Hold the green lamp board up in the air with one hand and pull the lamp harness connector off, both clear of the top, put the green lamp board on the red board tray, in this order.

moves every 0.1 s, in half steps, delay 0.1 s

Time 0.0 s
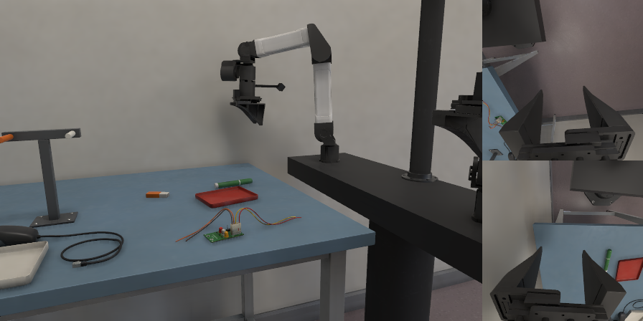C511 R515525561500600501524501403075 L581526340500600500526499403075

hold
R500500489497502500500 L492502506
R498500473494504497494 L479502513499498501500
R492498441486510495500 L454508531499496504500
R487494406476518491495 L425514551499492507497
R484492373466526487500 L402518567497488509500
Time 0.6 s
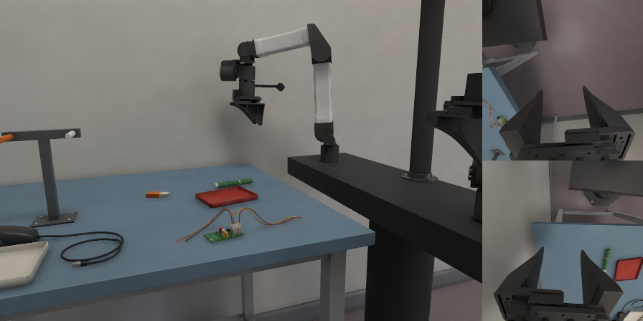C511 R514525559500600500524500403069 L578526342501600500524500403075

R488488349458532483496 L385522576498484511500
R491488336455536480500 L377526582498480514500
R494486330454538479495 L373530587498478514497
R494486330453540478500 L370532587496476516500
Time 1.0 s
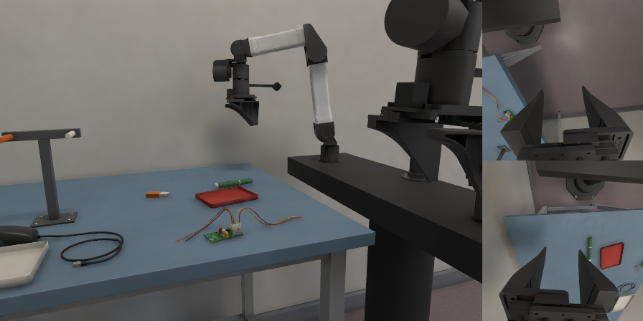C511 R511524541504599485517484403060 L564529353498600499524499403072

R490486332451540479495 L366530588496476516500
R486484334451540479500 L363528585498476517500
R480480331453540480496 L361526584498476517497
R473480330451540482500 L363526583496476516500
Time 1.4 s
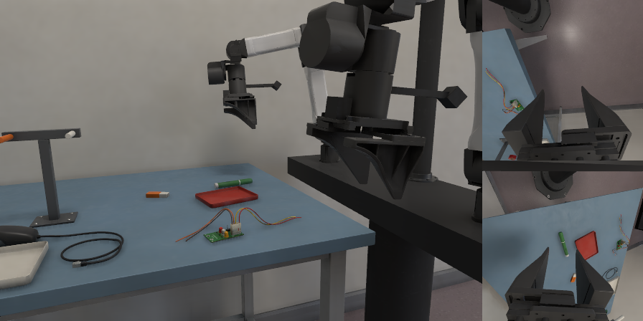C511 R510523518510593465501464407050 L546533366493600498529500404069

R469480328451540482495 L364526584496478516500
R466482329451540482500 L367526584495478514500
R464482330451540482496 L370528584495478514497
R462478330450540483500 L370530584496478513500
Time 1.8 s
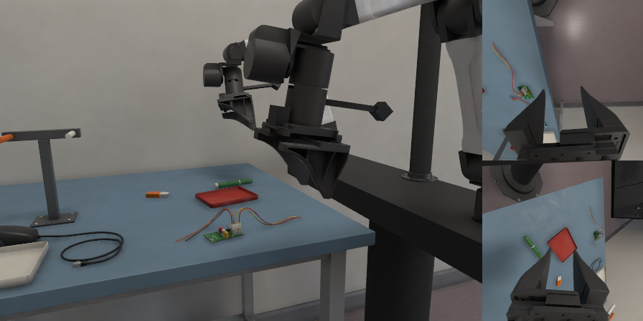C511 R508522495512583446484448416041 L526537380487599497534501406066

R457476332450540483495 L371530585496480513500
R455472332449538485500 L373530584496480513500
R452470329449538485496 L377528582496480513497
R452468329449538485500 L387530575496482510500
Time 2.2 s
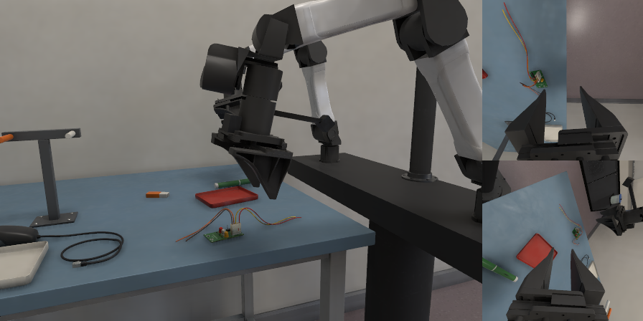C511 R506521473509570429467435431032 L507541393481598495539503408063

R452464332449536488500 L399536567497482506500
R452462352453534489500 L427552549497486497500
R456462380457528493500 L459568530495488490500
R463464416467522497500 L488570513497490486500
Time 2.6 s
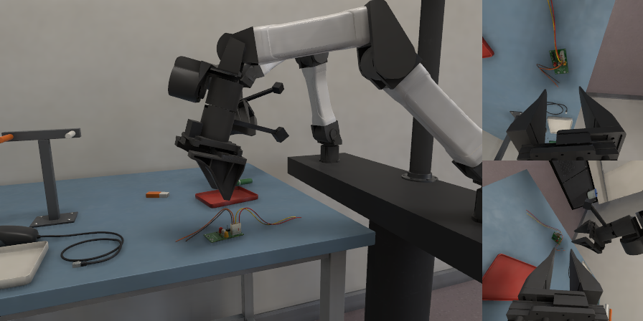C511 R503521450503555417453427450028 L488546405474596493544505410060

R470470450477516498497 L506564503495492485500
R478478474486510500497 L511546497
hold
hold
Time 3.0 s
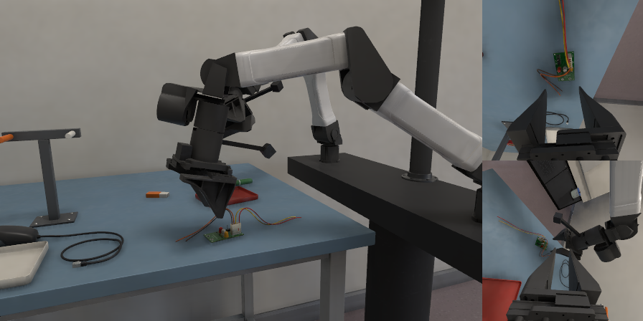C511 R500517440498544410448423463025 L486555407479597491547502412060

L503508497
hold
hold
hold
L500516497497498497500
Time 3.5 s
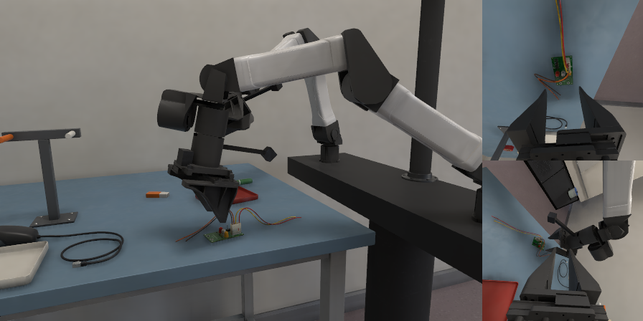C511 R499516440497543410448422465025 L486556406481598490547500412060

L501528496496498496500
L501542496494498495500
L500552494493498493497
L497554497
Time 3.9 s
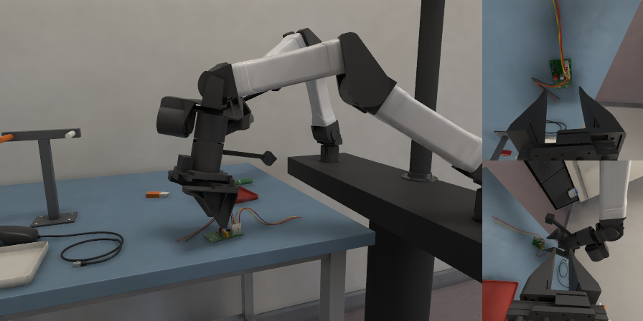C511 R499516440497543410448422465025 L487560406484598489547498412060

L497550497494498497497
L494536497
L493526499
hold
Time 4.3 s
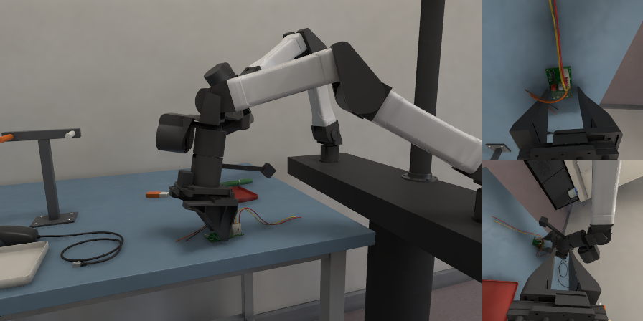C511 R499516440497543410448422465025 L487566406486598487547495412054

hold
L493510499500498503485
hold
L494510497499498501500
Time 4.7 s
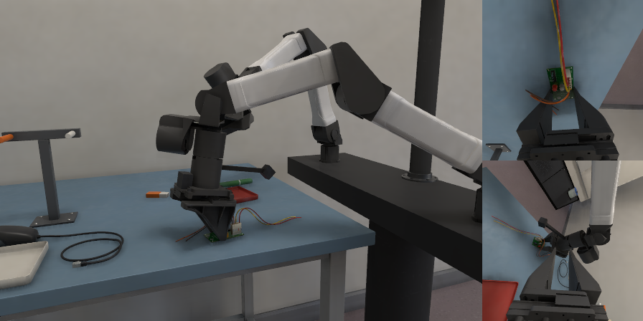C511 R499516440497543410448422465025 L487567406486598488547496412040

L496510499
L496510499499498501490
hold
hold
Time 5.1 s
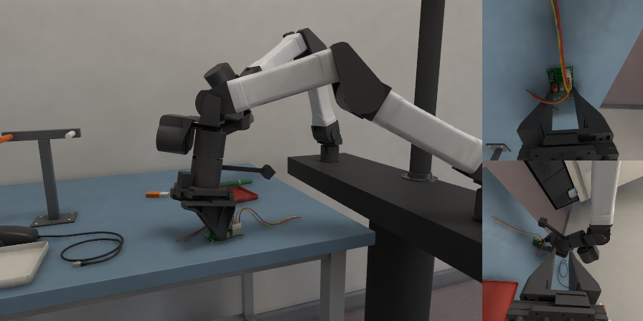C511 R499516440497543410448422465025 L487567406486598488547496412039

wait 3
L496502499
L496490499499498504500
L496472499500496506500
L497454497503492508500
L497444500509482514500
L501444501516474518500
L502450504522466523500
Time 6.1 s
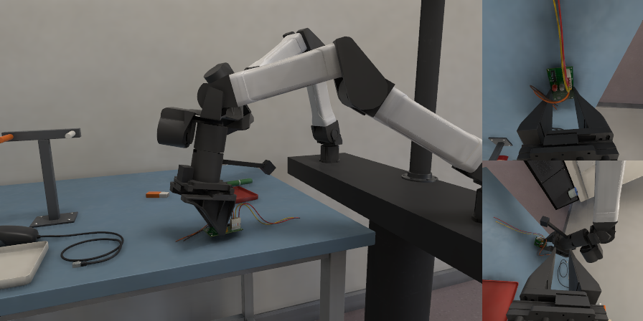C511 R499516440497543410448422465025 L487562406483598488549498413039

L493456507528462529500
L482456511531458534500
L474456514532456536500
L471454514534456537500
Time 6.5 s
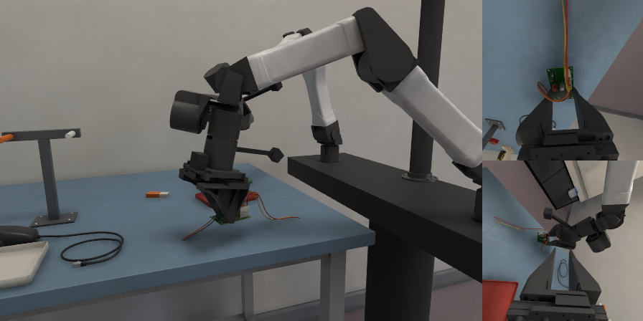C511 R499516440497543410448422465025 L491556405477597493562509422039

L474452514534456537500
L476452514534456537500
L475448512534456537500
L473446511534456540500
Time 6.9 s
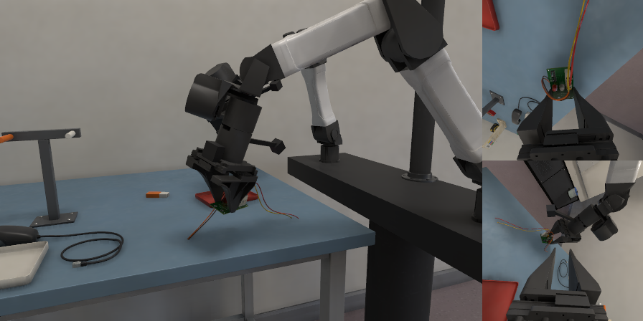C511 R499516440497543410448422465025 L491551405465594500573527438039

L472446509534456540500
L472444509535454538500
L472444509534454537500
L471442508534454537500
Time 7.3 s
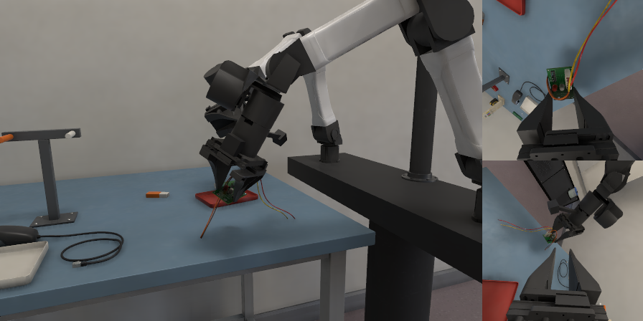C511 R499516440497543410448422465025 L491546406452588504579545458039

R494502497 L473440508534456537500
R494502492499504499500 L476440505534456537500
R492502482496506499500 L476440502535456538500
R487502461491508497500 L477438501535454538500
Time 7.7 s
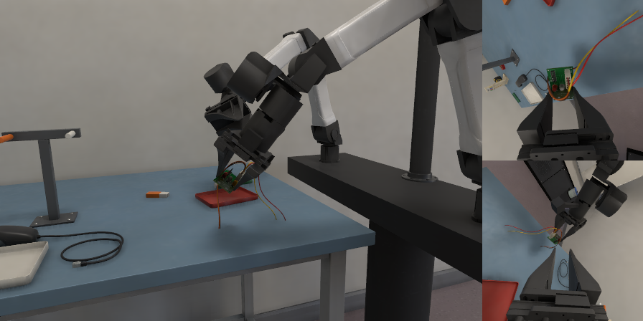C511 R499516440497543410448422465025 L491540407440580504578560481039

R484504441487510496500 L477436501534454537500
R480506427486510495500 L477436498532454538500
R479504423486510498500 L477438495531456537500
R478500433 L479446494527460533500
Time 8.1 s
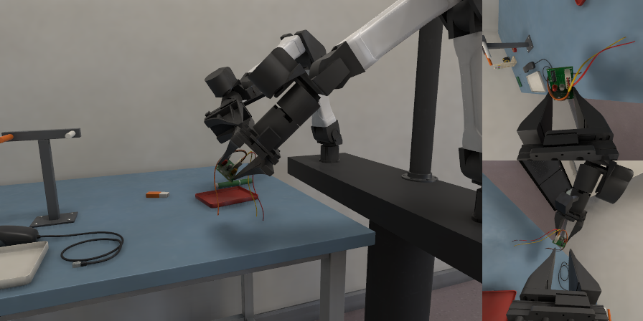C511 R499519434497541409445423468025 L491534408429570503570571504039

R480498448 L480452492521468528500
R483496468
L484470493509484514500
hold
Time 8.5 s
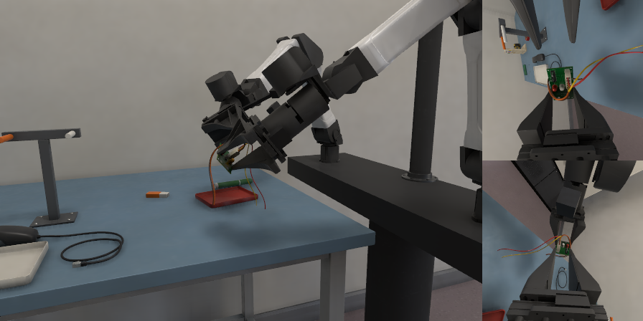C511 R498520425495537407444422472025 L490530407422562498560577522039

hold
hold
hold
hold
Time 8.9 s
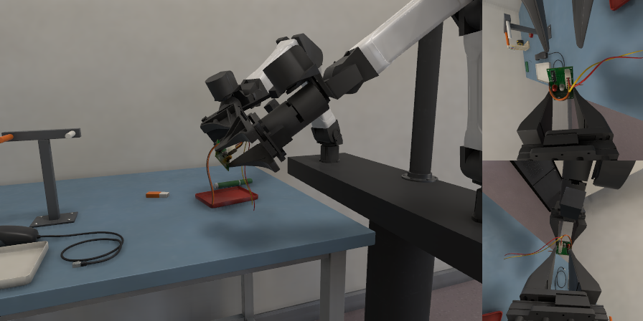C511 R497519425494536407444422473025 L489529407421561497558577525039

hold
hold
hold
hold
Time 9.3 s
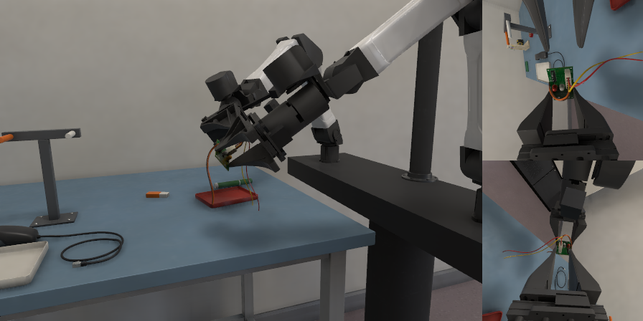C511 R497519425494536407444422473025 L489529407421561497558577525039

hold
hold
hold
hold
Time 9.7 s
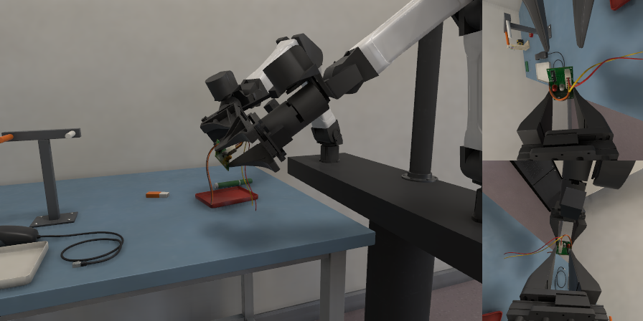C511 R497519425494536407444422473025 L489529407421561497558577525039

hold
hold
hold
hold
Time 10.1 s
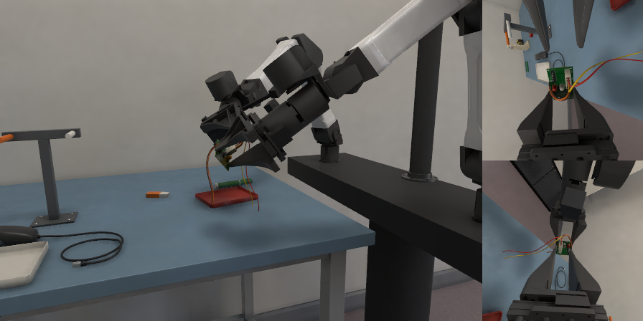C511 R497519425494536407444422473025 L489529407421561497558577525039

hold
R490504493
R485512486500506500500
R479522478501508499500
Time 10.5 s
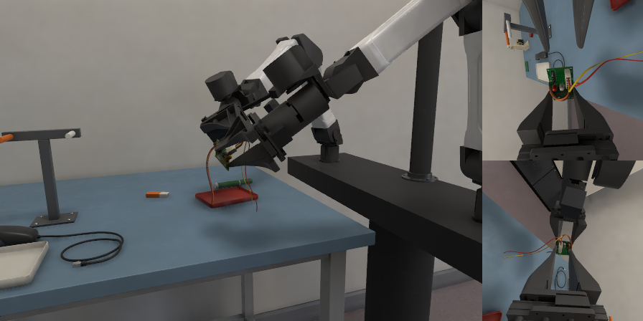C511 R497520424494536407444422473025 L489529407421561497558577525039

R473528470501510499500
R473528464
R476524461500508500500
R482518461
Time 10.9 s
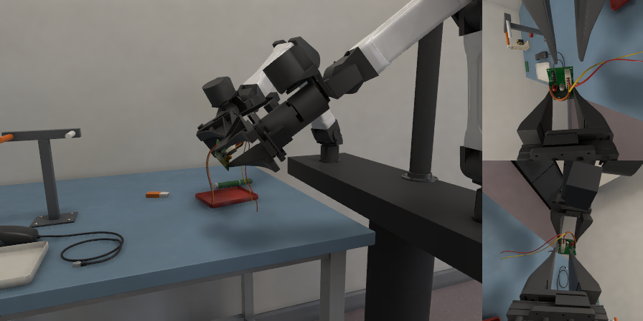C511 R495524420493538408443423473025 L489529407421561497558577525039

R486514459
R487512464
R488510469
hold
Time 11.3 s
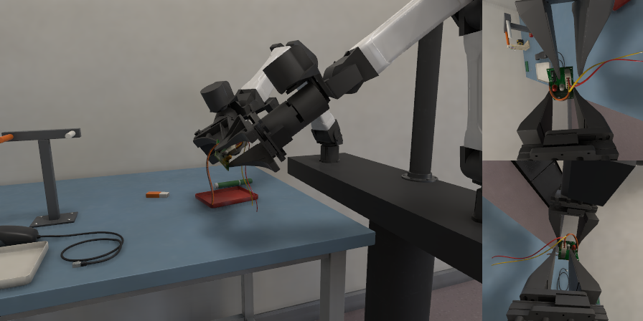C511 R494527415492538408443423473025 L489529407421561497558577525039

hold
L494488503503500506500
L496488504
hold
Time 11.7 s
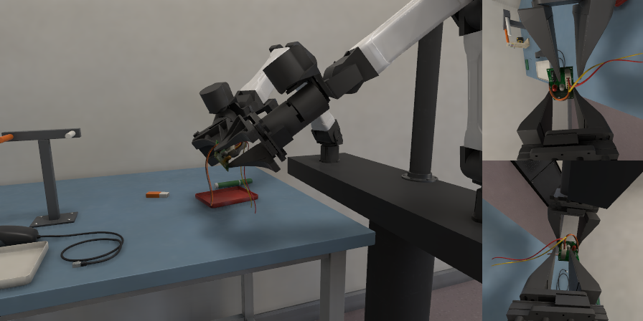C511 R493527413492538408443423474025 L489529406421561495558578525039

hold
hold
hold
hold
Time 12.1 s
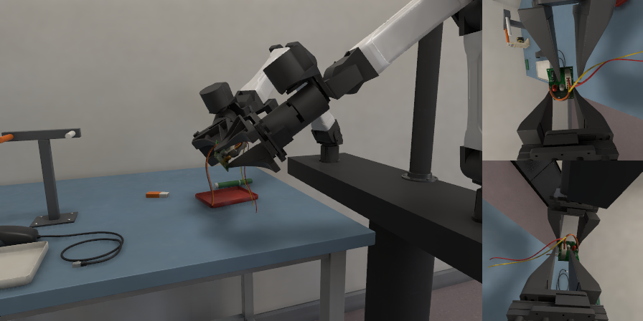C511 R493527413492538408443423474025 L489529406420560495557578526039

R496498493499504501492
R495496490499504501475
hold
hold
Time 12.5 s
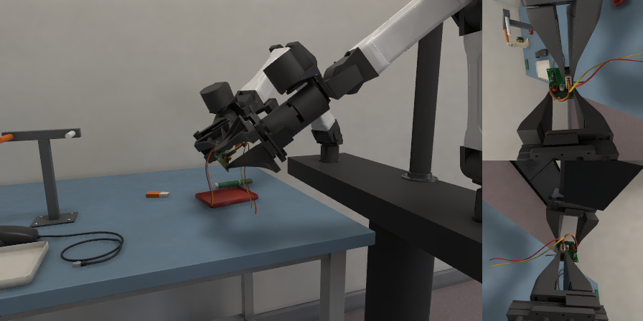C511 R493527413491537408443422474007 L489529406421561495558578525039

R497498494500502500500
R498498496
R505492494497498500500 L497490506
R514484494494494500500 L496492504502502504500
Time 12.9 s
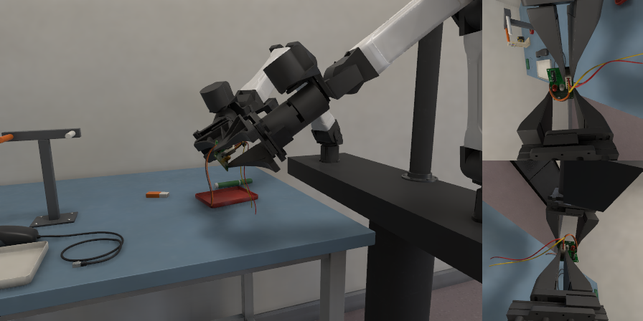C511 R493527413491537408443422474007 L489529406420560494557578525039

R524476492492488500500 L496492502502500504500
R535468492489484500500 L494494500
R545460490486478500500 L494494497500498503500
R555452491483474501500 L494496497
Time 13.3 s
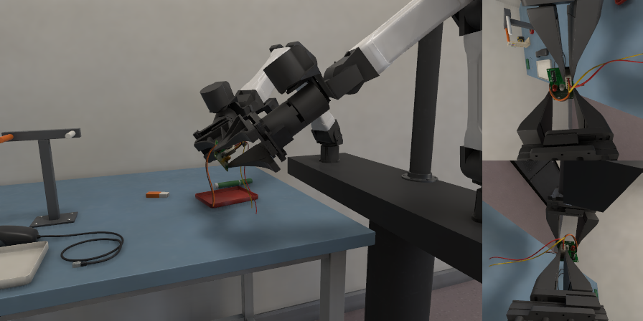C511 R493526413491537408443422474007 L489529406420560494557578525039

R565444489480468501500 L494496495500496503500
R573438489477464501500 L493498493
R582432486475460501500 L493498490497494503500
R587428486473456502500 L493500490
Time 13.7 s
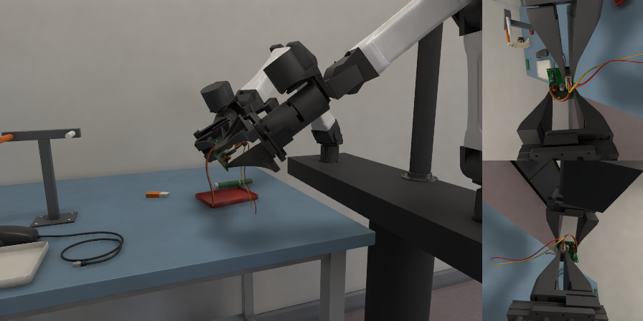C511 R494525412492537407443422474007 L489529405420560494557578525039

R584428486
hold
hold
L494496497500496503500
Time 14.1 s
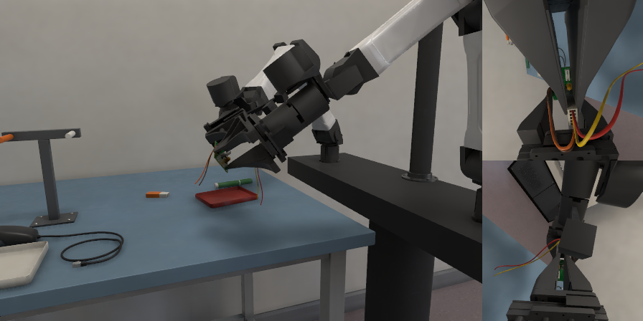C511 R504519410506529404447420473007 L488529405420560492557578525039

L494496497
hold
hold
hold
